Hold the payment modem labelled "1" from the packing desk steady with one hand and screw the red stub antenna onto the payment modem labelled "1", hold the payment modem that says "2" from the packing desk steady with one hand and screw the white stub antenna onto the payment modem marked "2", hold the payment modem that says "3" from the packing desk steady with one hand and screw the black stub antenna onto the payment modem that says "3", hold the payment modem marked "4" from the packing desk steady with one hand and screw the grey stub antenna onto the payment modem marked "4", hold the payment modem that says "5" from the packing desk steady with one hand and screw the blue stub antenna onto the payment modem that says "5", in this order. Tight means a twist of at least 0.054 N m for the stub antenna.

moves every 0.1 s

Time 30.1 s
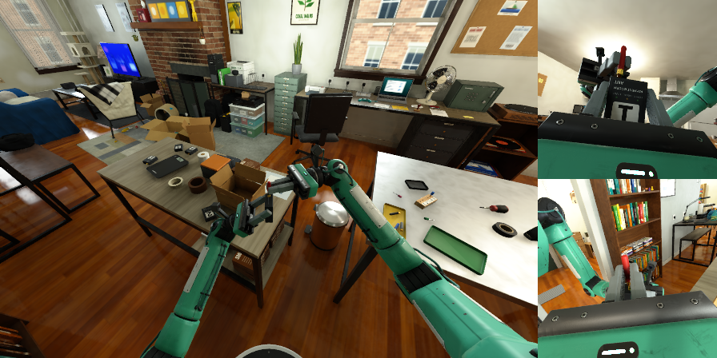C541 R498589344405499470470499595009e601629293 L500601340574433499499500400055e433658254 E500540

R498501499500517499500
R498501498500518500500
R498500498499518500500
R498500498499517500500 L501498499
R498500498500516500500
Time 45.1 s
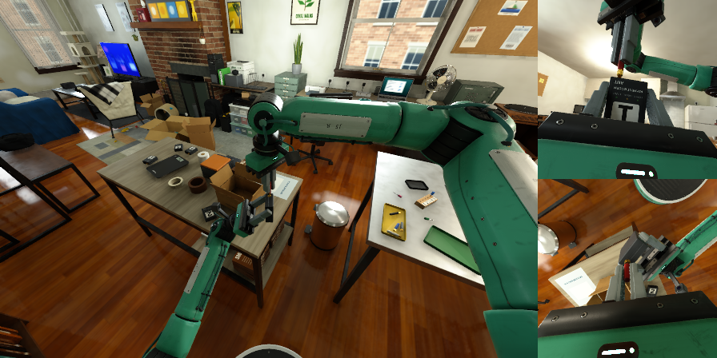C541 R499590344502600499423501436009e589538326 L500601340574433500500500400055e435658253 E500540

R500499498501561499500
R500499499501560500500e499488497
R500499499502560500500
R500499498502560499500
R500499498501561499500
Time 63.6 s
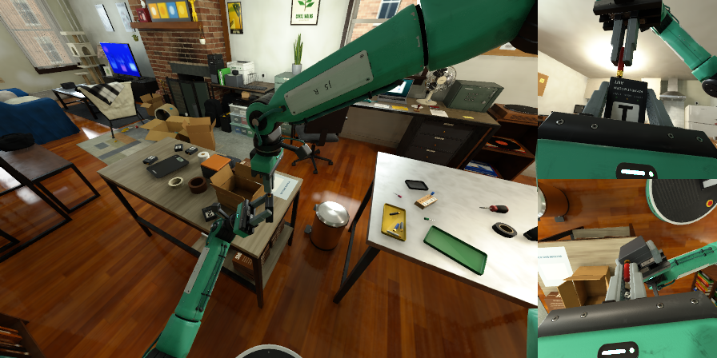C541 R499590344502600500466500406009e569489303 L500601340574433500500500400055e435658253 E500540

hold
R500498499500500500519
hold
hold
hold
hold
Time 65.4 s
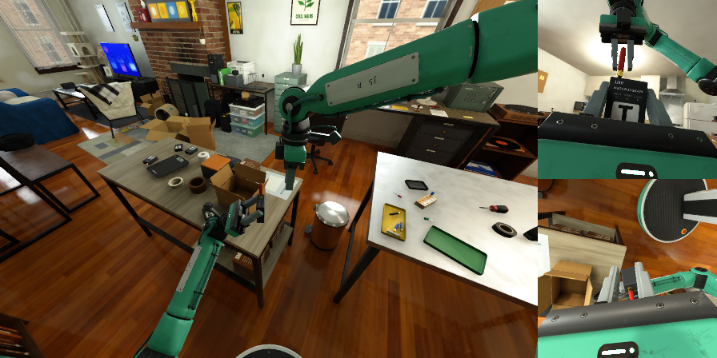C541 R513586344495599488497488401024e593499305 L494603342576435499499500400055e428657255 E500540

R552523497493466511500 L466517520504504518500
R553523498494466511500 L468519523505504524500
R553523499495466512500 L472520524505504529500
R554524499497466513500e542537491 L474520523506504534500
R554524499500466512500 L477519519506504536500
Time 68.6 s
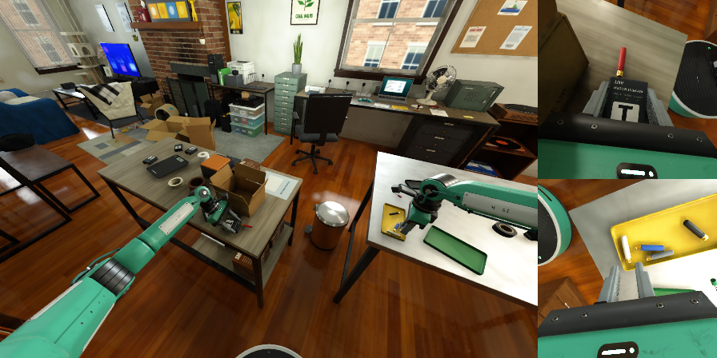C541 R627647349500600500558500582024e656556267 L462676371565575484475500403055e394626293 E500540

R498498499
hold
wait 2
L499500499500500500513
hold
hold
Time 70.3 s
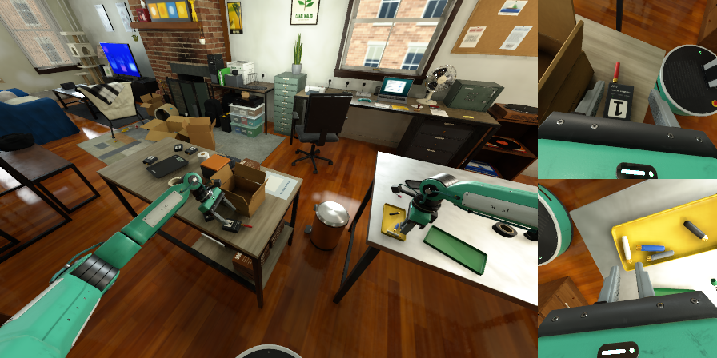C541 R627647349500600500558500582024e656556267 L458653370564575484476500403068e386620293 E500540

L494446497499499501500e493485508
L495449499498497502513
L495456501497493504500
L493468503496487507500
L489479505494481510500
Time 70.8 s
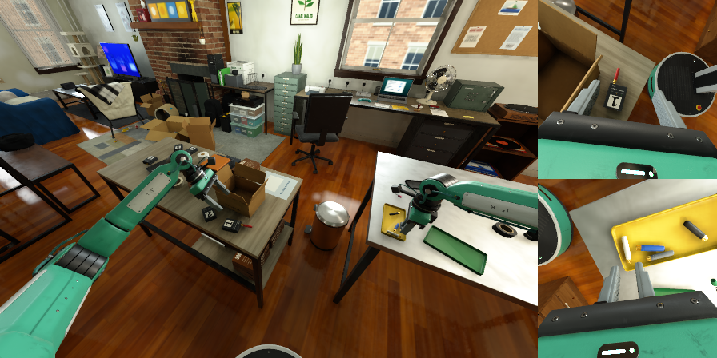C541 R627647349500600500558500582024e656556267 L455631371560580490491494401081e381612297 E500540

L487489506493475512500
L486496507492471514500
L484500508493468514500
L483501508494467513500e497496501
L483500508496466512500
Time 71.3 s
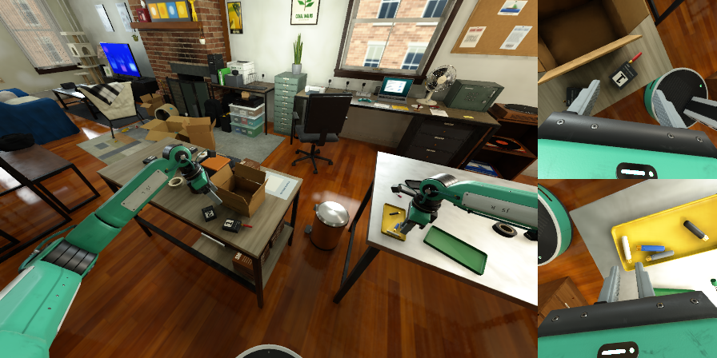C541 R627647349500600500558500582024e656556267 L448629375542591505542485410081e377607297 E500540

L483500508497465511500
L483500508499465509500
L483500507500465508500
L483500508502465507500
L484499508504465506500
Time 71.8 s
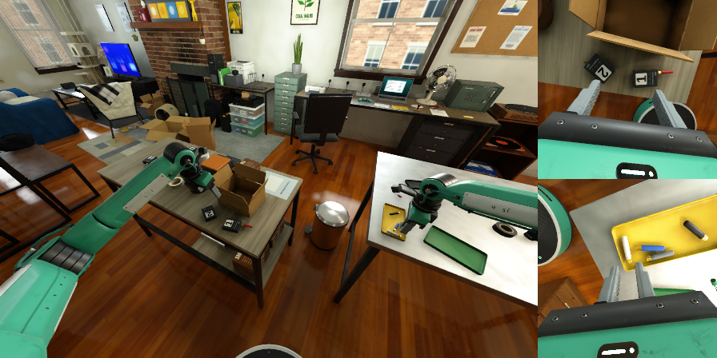C541 R627646349500600500558500582024e656556267 L438630380514596524592496461081e376605297 E500540

L483499507506464505500e505506500
L483499507507464504500
L483499507509465503500
L484499508510467502500
L485504506510471501500e504505500
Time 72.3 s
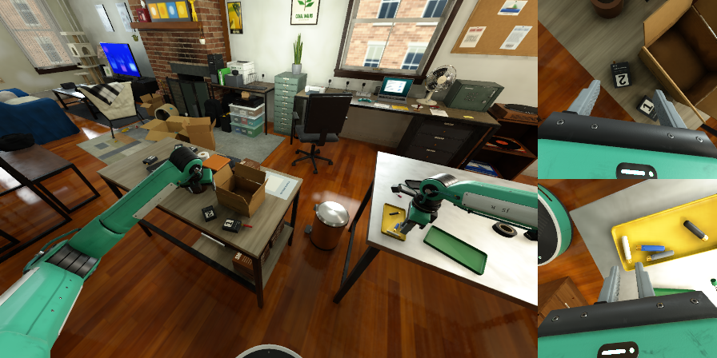C541 R627647349500600500558500582024e656556267 L429630385488591539597503524081e378609297 E500540

L487511505509475501500e499501499
L490520503507482501500e500503497
L494528502505488500500e503510494
L497536500503494500500
L498540499501498500500
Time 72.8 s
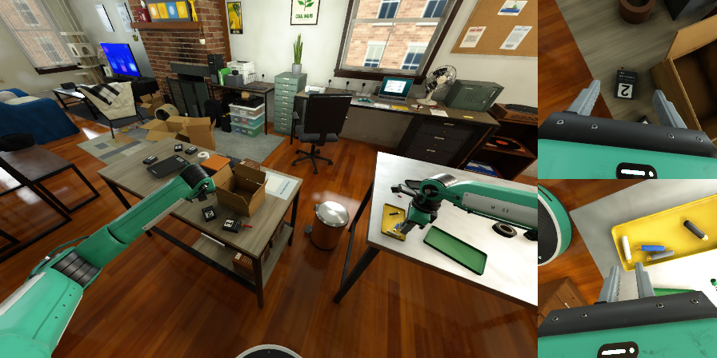C541 R627647349500600500558500582024e656556267 L426644386476587543588500547081e379613294 E500540

L499538499
L500533499
L500524499
L499515499
L499508499
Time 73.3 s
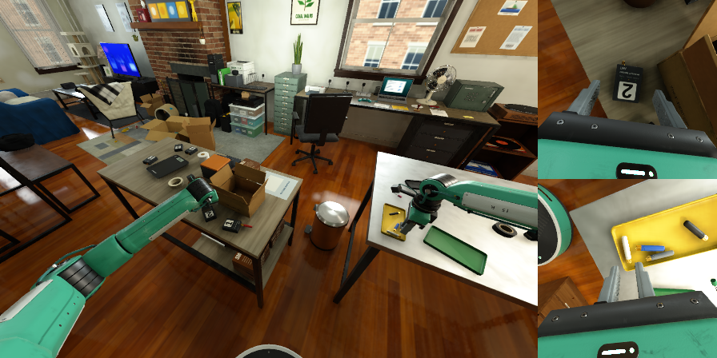C541 R627647349500600500558500582024e656556267 L426658386476587543588500547081e380618291 E500540

hold
hold
hold
R500500500500496500497
R500501502500491500500
R500501503500486500497
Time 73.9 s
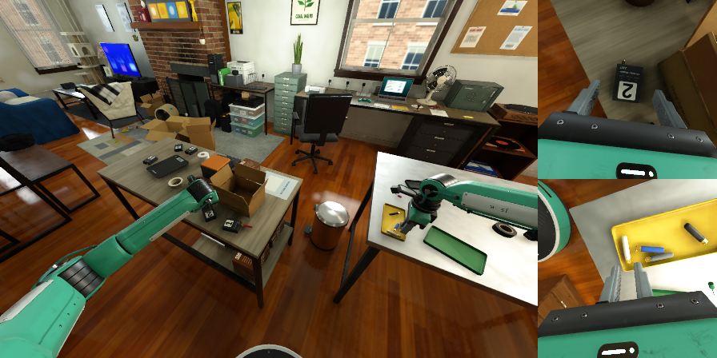C541 R627647350500600500554500584021e656556267 L426659386476587543588500547081e380618290 E500540

R500501503500482500500
R501502503501480500497e497498507
R501502503501481500500
R501502503500481500497
R501503503500481500500
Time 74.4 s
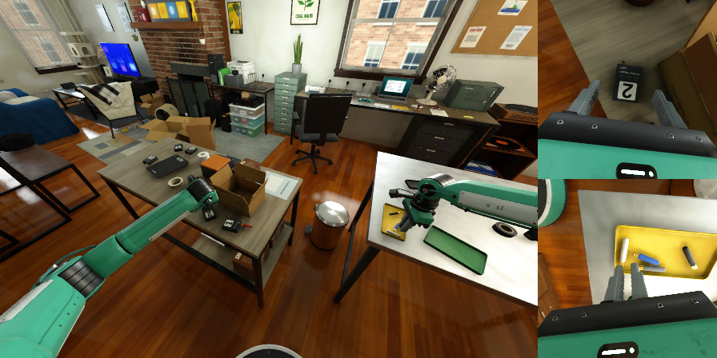C541 R628649352500600500520500598012e655556270 L426658386476587543588500547081e380618290 E500540

R501502503500481500497
R501502503500481500500
R501502503500480500497
R501503503500480500500 L499500499
R501502503500481500500
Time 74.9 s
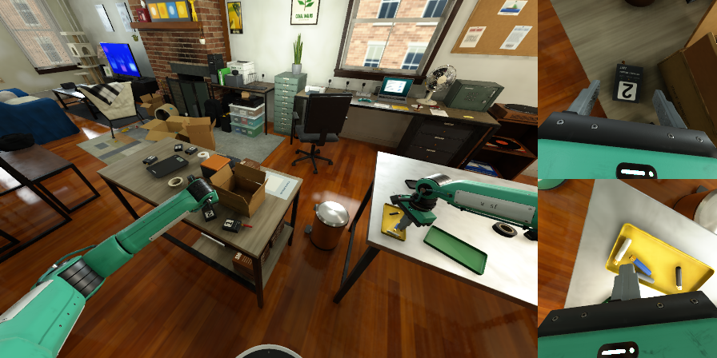C541 R629651354500600500487500599000e654557272 L426658386476587543588500547081e380618290 E500540

R501502504500481500500
R501502504500481500500e496498508
R501502503500481500500
R501502503501481500500
R501502503501481500500
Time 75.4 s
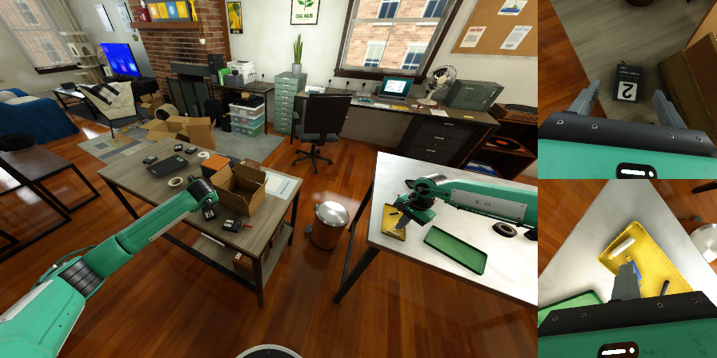C541 R630652356500600500453500588000e653557274 L426659386476587543588500547081e380618290 E500540

R501503502500482500500
R501503502500485500500
R501505501500491500500
R500506500500496500500
R499505500
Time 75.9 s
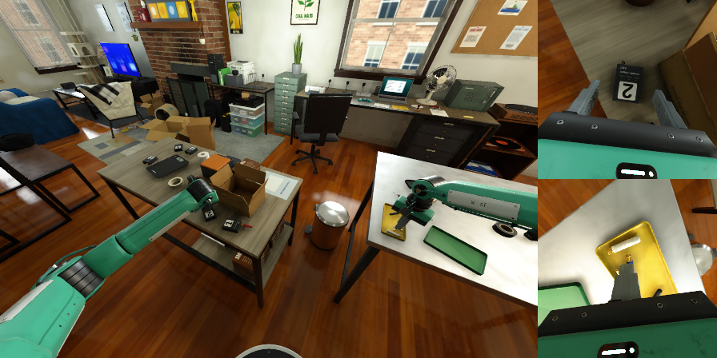C541 R631656358499600500432500573000e652559276 L426659386476587543588500547081e380618290 E500540

R499502500
R497500501
R496500503
R494500504
R494500505
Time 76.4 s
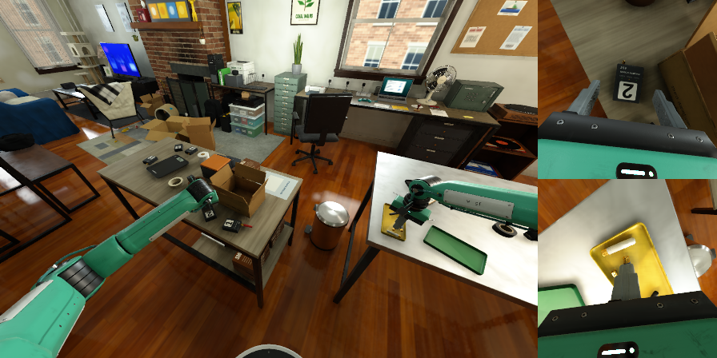C541 R629656359500600500432500573000e651559278 L426659386476587543588500547081e380618290 E500540

hold
hold
hold
R497500502
R494500504
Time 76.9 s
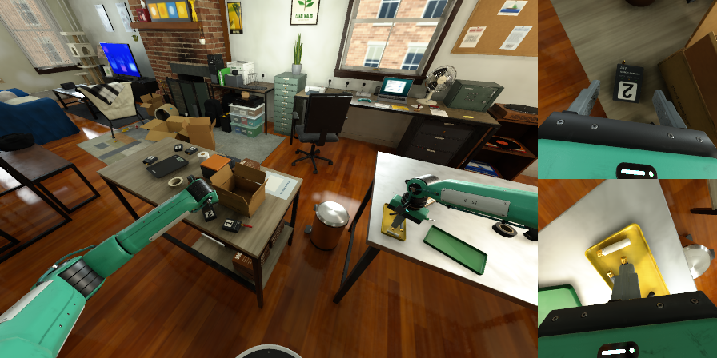C541 R628656361499600500432500573000e650559280 L426659386476587543588500547081e380618291 E500540

R494500504
R497499502
R498496500
R499493499500501500500
R500491497500505500500
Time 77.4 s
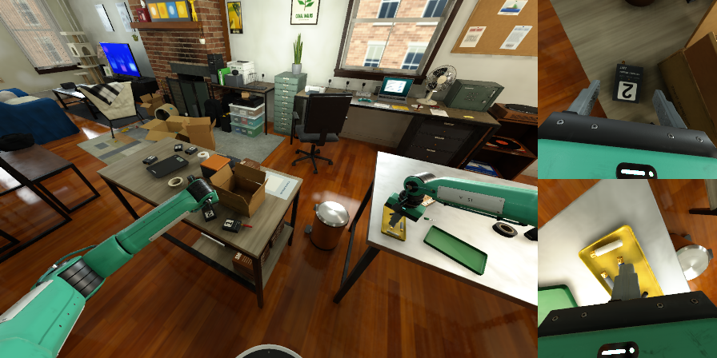C541 R626655362500600500432500574000e650559281 L426659386476587543588500547081e380618290 E500540

R500492495500511500500e500494499
R500493494500516500500
R500494493500518500500
R501495493500519499500
R500496493500519499500
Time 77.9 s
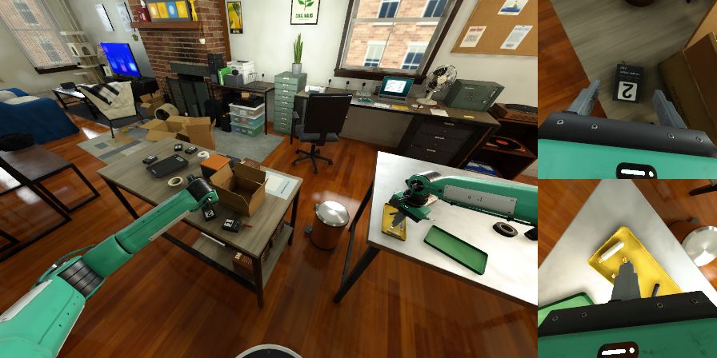C541 R627652359500600500455500589000e651556278 L426658386476587543588500547081e380618290 E500540

R500496493500519500500
R501495492500520500500
R501495492500520500500
R500496493500519500524
R500496493500519500500
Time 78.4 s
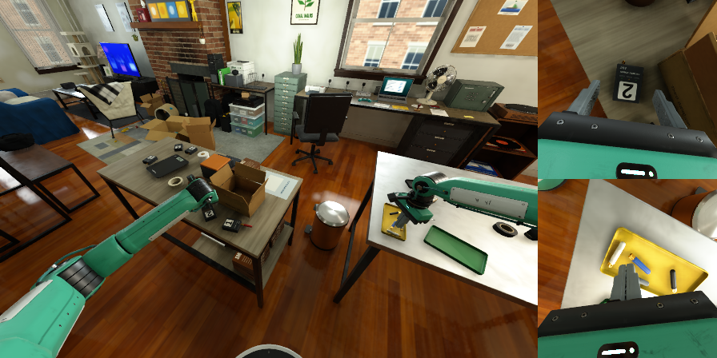C541 R628650356500600500487500599000e653556274 L426658386476587543588500547081e380618290 E500540

R500496492500519500500
R500495492500519500500e502497495
R501495492500519500500e501497498
R501495493500520500500
R500496493500520499500
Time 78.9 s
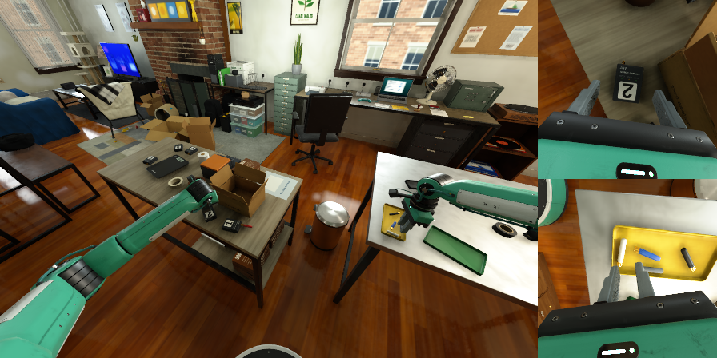C541 R628649352499600500527500596024e655556270 L426659386476587543588500547081e380618290 E500540

R500496493500519499500
R500495493500518500500
R500496493500516500500
R500497495500512500500
R500498497500506500500
